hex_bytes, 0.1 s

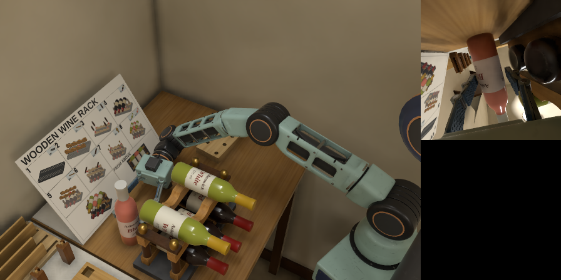R -209 979 697, -36 10 -93, 93 0 -36, 69. Base. Camera 1070, 0 71 71, 100 0 0

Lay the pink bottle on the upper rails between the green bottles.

8038078078008008007FD800800800
